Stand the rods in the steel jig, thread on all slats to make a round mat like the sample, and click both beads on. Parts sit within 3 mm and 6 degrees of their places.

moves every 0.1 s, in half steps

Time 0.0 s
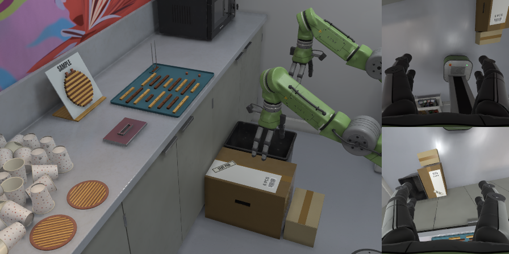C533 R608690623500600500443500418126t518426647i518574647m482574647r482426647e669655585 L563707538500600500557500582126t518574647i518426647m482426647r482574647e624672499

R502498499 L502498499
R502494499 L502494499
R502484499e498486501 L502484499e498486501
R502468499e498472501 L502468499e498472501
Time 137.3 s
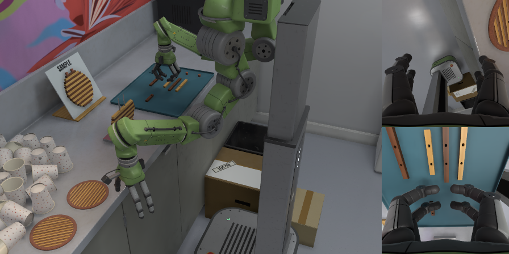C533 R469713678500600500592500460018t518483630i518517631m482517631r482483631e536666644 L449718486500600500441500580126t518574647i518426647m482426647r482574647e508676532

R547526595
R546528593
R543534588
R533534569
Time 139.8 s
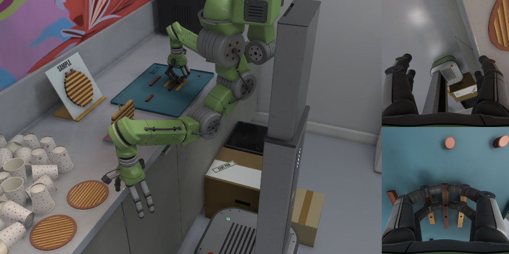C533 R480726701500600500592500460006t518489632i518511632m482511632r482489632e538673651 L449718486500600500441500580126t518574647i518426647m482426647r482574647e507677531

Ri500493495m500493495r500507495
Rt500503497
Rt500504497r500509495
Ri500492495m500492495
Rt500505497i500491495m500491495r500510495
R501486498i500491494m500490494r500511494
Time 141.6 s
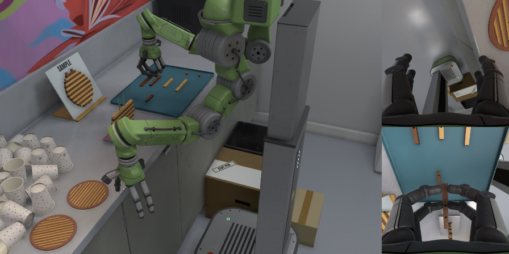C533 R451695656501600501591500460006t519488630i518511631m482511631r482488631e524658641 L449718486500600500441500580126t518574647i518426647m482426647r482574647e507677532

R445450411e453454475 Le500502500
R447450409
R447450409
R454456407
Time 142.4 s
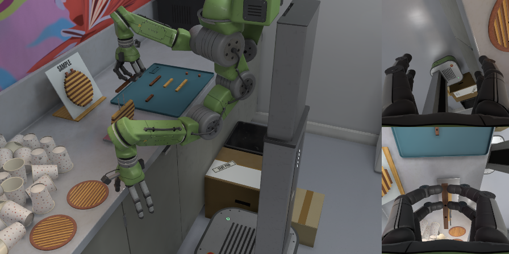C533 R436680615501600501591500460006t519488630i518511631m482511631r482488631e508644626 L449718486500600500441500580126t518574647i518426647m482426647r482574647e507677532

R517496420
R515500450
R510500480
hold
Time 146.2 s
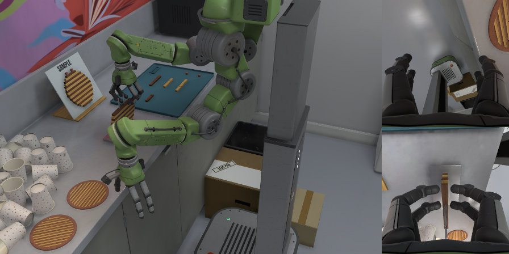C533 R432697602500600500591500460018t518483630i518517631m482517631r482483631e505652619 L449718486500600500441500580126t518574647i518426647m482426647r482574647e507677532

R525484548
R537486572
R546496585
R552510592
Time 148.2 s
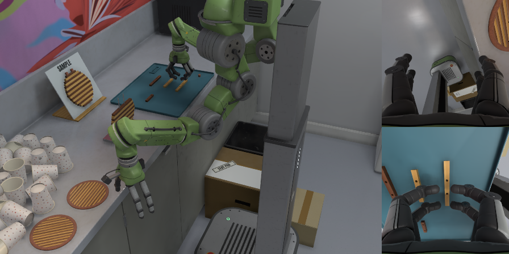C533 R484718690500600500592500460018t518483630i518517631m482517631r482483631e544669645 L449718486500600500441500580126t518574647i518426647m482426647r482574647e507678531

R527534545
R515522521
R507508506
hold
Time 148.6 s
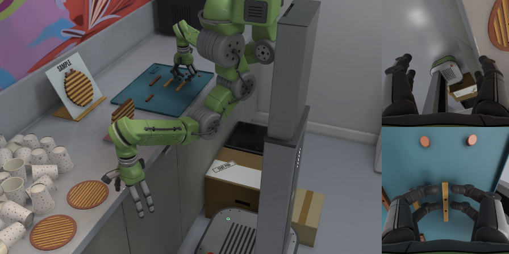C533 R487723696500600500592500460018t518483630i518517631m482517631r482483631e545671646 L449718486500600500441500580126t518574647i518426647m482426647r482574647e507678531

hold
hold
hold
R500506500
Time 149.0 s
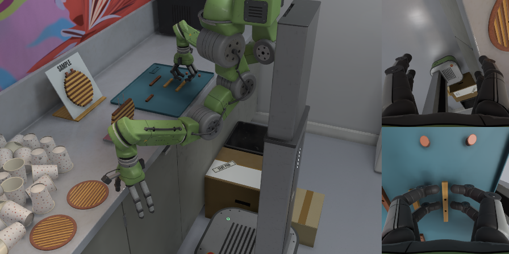C533 R487723696500600500592500460018t518483630i518517631m482517631r482483631e545671646 L449718486500600500441500580126t518574647i518426647m482426647r482574647e507678531

R500514500
R502518501
R502516501
hold
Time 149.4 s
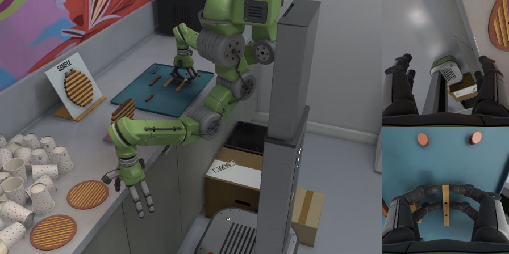C533 R487727696500600500592500460018t518483630i518517631m482517631r482483631e545672646 L449718486500600500441500580126t518574647i518426647m482426647r482574647e507678531

hold
hold
R502500499t500505500i500495500m500495500r500505500
hold
Rt500505500i500495500m500495500r500505500
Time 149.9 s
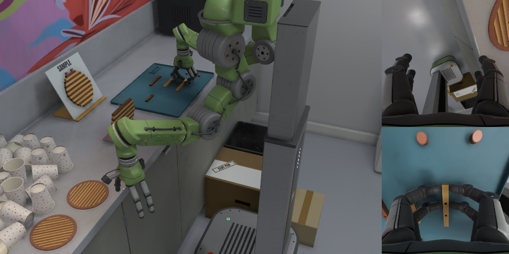C533 R487727696500600500592500460012t519486630i518514631m482514631r482486631e545672646 L449718486500600500441500580126t518574647i518426647m482426647r482574647e507678531

Rt500503500i500495500m500495500r500505500
Rt500503500i500495500m500495500r500505500
Rt500503500i500495500m500499500r500501500
Rt500501498i500496497m500496497r500504497
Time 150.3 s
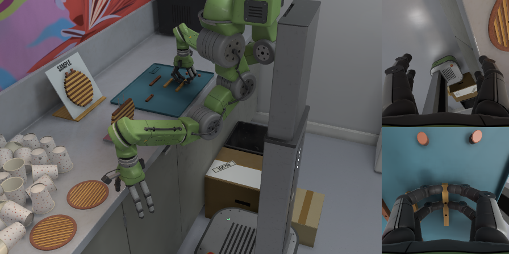C533 R487727696500600500592500460006t519489631i518511632m482511632r482489632e545672646 L449718486500600500441500580126t518574647i518426647m482426647r482574647e507678531

Rt500503497i500494495m500493495r500507495
Ri500493495m500492495r500508495
Rt500504497i500492495r500509495
Rm500491495r500510495
Rt500505497i500491495m500490495
R501486498t500506496i500490494m500489494r500511494
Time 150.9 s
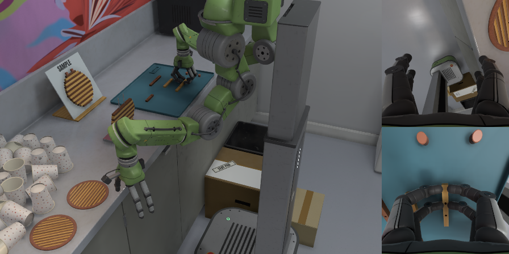C533 R487727696500600500592500460006t519488630i518511631m482511631r482488631e545672646 L449718486500600500441500580126t518574647i518426647m482426647r482574647e507678531

R497458495i500489493r500512493
R481440476t500507496i500488493m500488493r500513493
R460438448t500507495i500487492m500487492r500514492
R443444425
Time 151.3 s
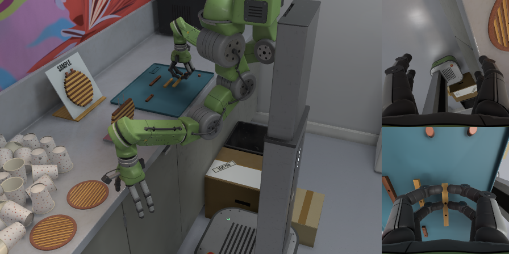C533 R483717691500600501592500460006t519489630i518511631m482511631r482488631e543668645 L449718486500600500441500580126t518574647i518426647m482426647r482574647e507678531

R438450415t500508494i500486491m500486491r500515490
R434452414
R433452416t500509494i500484490m500484490r500517489
R435452417
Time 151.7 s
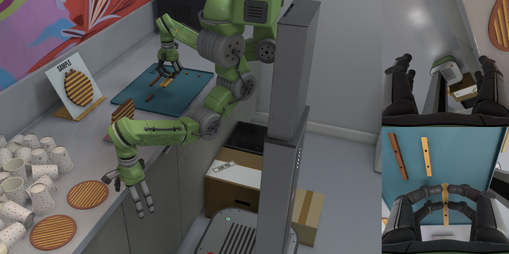C533 R469707674501600501591500460006t519489630i518511631m482511631r482488631e537664643 L449718486500600500441500580126t518574647i518426647m482426647r482574647e507678531

R436452415t500510494i500483489m500483489r500518489
R436452415t500511493i500482488m500482488r500519488
R436452415
R436452415
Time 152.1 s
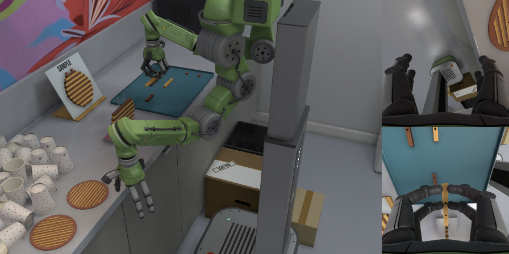C533 R455697656501600501591500460006t519489630i518511631m482511631r482488631e527658640 L449718486500600500441500580126t518574647i518426647m482426647r482574647e507678531

R435452417
R435452417e440454476
R435452417e441442472 Le500498500
R440454414e444444469 Le500502500
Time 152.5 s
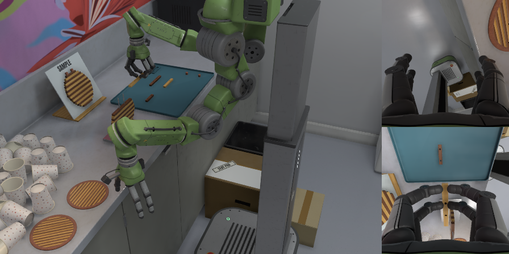C533 R441688638501600501591499460006t519489630i518511631m482511631r482488631e514648635 L449718486500600500441500580126t518574647i518426647m482426647r482574647e507677531

R450458408
R469466399
R496476391
R518488401
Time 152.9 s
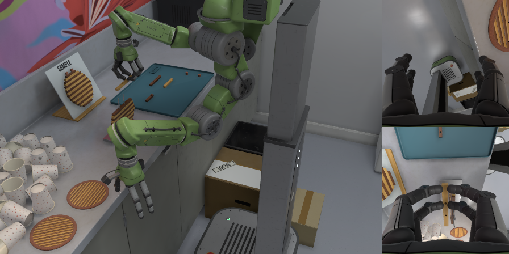C533 R434681618501600501591500460006t519489630i518511631m482511631r482488631e507641626 L449718486500600500441500580126t518574647i518426647m482426647r482574647e507678531

R529494423
R525500453
R513500481
R505500497
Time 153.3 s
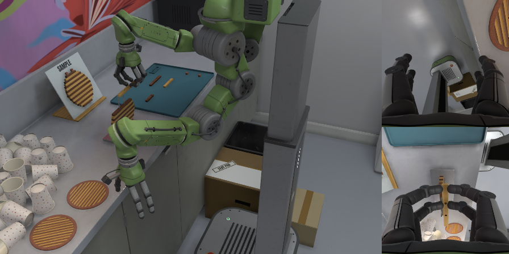C533 R438680606500600501591500460006t519489630i518511631m482511631r482488631e509642621 L449718486500600500441500580126t518574647i518426647m482426647r482574647e507678532

hold
hold
R489498489
R476498475
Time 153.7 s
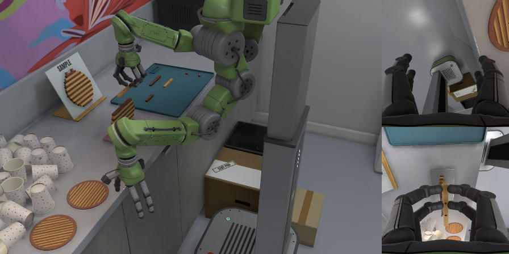C533 R436681605500600500591500460006t519489630i518511631m482511631r482488631e508642621 L449718486500600500441500580126t518574647i518426647m482426647r482574647e507678531

R474500474
R482504483
R492506492
R499508498
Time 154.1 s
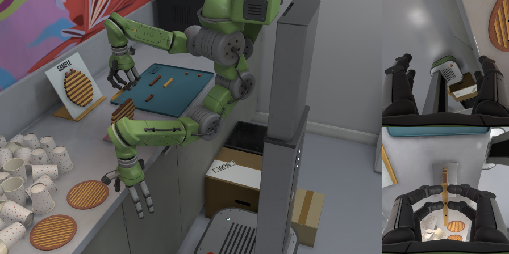C533 R432681601501600501591500460006t519489630i518511631m482511631r482488631e503642618 L449718486500600500441500580126t518574647i518426647m482426647r482574647e507678532

R502510501
R504512501
R504512501
R504512501
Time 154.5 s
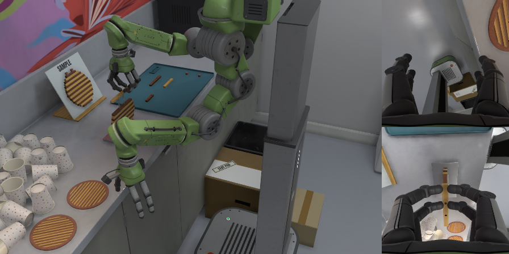C533 R432684601500600501591500460006t519489630i518511631m482511631r482488631e503644618 L449718486500600500441500580126t518574647i518426647m482426647r482574647e507678532

R502506501
hold
hold
hold
hold
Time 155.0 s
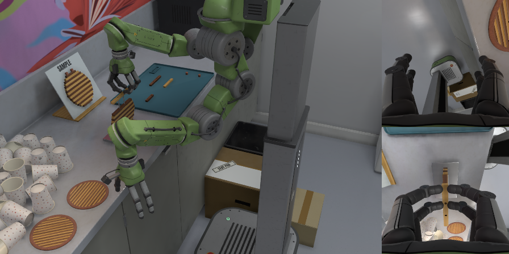C533 R432685601500600500591500460006t519489630i518511631m482511631r482488631e503644618 L449718486500600500441500580126t518574647i518426647m482426647r482574647e507678532

R504522501
R504546501e502528501
R504552501e502530501
R502536501t500508495i500486491m500486492r500515491e502522501
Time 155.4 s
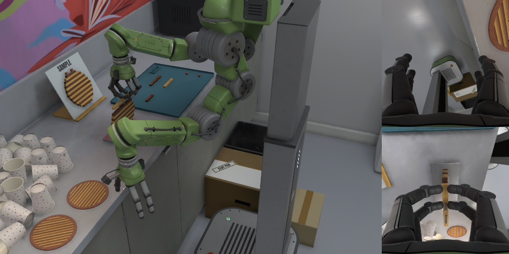C533 R432692601501600501591500460006t519489630i518511631m482511631r482488631e504649618 L449718486500600500441500580126t518574647i518426647m482426647r482574647e507678531

R504520501t500503498i500495497m500495497r500505497e500514500
Rt500499500i500501500m500501500r500499500e498504499
Rt500498500
Rt500497500i500503500m500503500r500498500
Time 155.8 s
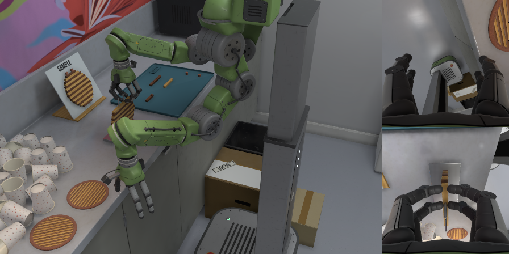C533 R432695601500600501591500460007t519488630i518511631m482511631r482488631e504650619 L449718486500600500441500580126t518574647i518426647m482426647r482574647e507678531

Rt500495500i500505500m500505500r500495500
Ri500505500m500505500r500495500
hold
hold
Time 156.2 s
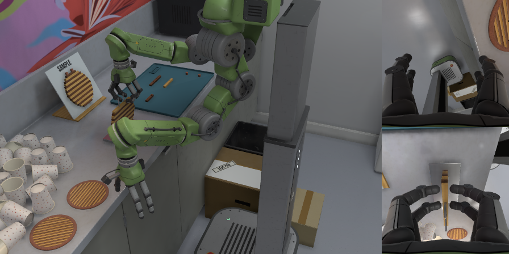C533 R432695601500600500591500460017t519483630i518516631m482516631r482484631e504650619 L449718486500600500441500580126t518574647i518426647m482426647r482574647e507678531

hold
hold
hold
R512492526
R523486552
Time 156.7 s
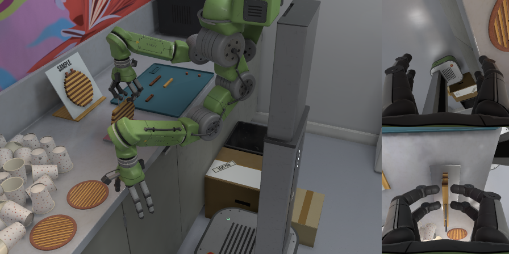C533 R433694604500600500592500460018t519483630i518517631m482517631r482483631e505650619 L449718486500600500441500580126t518574647i518426647m482426647r482574647e507678531

R531486577
R532494589
R529510601
R523522608
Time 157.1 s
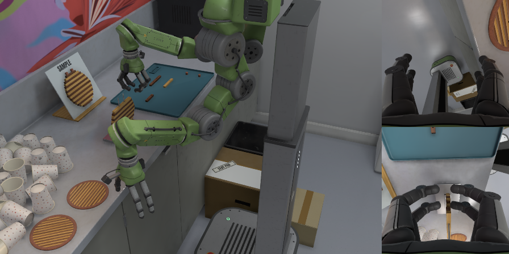C533 R439694622500600500592500460018t519483630i518517631m482517631r482483631e512652627 L449718486500600500441500580126t518574647i518426647m482426647r482574647e507678531

R521530609
R519530607
R521530607
R521530609
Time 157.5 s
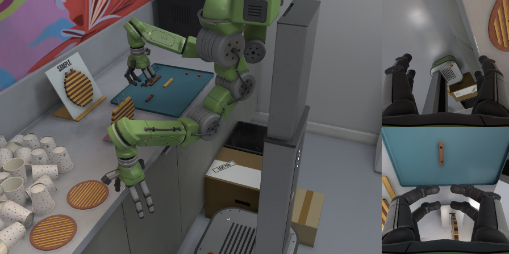C533 R442701644500600500592500460018t519483630i518517631m482517631r482483631e516656636 L449718486500600500441500580126t518574647i518426647m482426647r482574647e507678531

R521530609
R521530609e509504537 Le500502500
R521528607
R521530607
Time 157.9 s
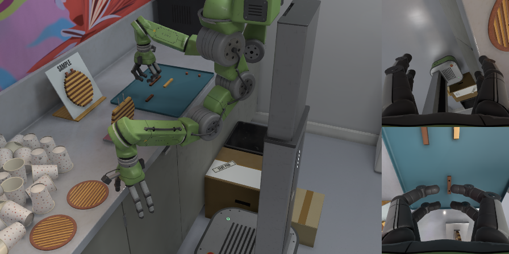C533 R446707667500600500592500460018t519483630i518517631m482517631r482483631e519657644 L449718486500600500441500580126t518574647i518426647m482426647r482574647e507678531

R521530607
R521528609
R521528609
R521530607
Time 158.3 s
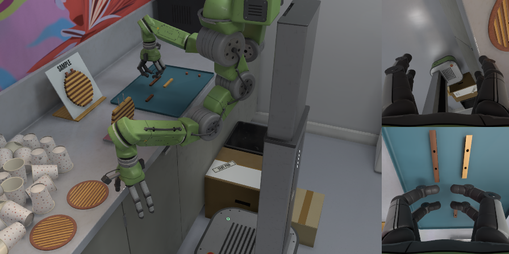C533 R450713689501600500592499460018t519483630i518517631m482517631r482483631e518659653 L449718486500600500441500580126t518574647i518426647m482426647r482574647e507678531

R520534605
R518536596
R515536576
R511534551
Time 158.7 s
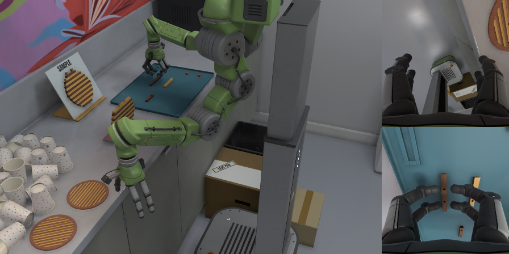C533 R453721707501600500592499460018t519483630i518517631m482517631r482483631e516659663 L449718486500600500441500580126t518574647i518426647m482426647r482574647e507678531

R508522525
hold
R502500501
hold
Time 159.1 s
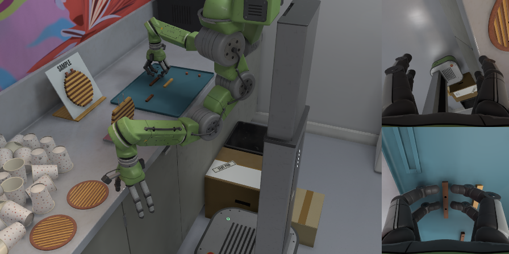C533 R454723709500600500592500460018t519483630i518517631m482517631r482483631e516660664 L449718486500600500441500580126t518574647i518426647m482426647r482574647e507678531

hold
R502506499
R502514499
R502518499
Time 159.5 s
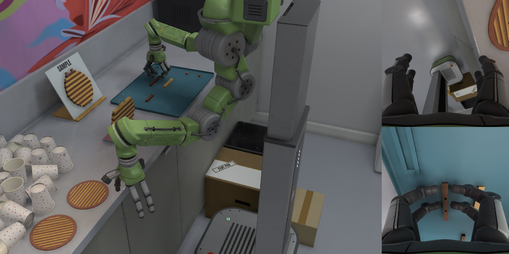C533 R454725709500600500591500460018t519483630i518517631m482517631r482483631e516661664 L449718486500600500441500580126t518574647i518426647m482426647r482574647e507678531

R500514500
R502508501
hold
hold
R502498499t500503501i500497500m500497500r500503500
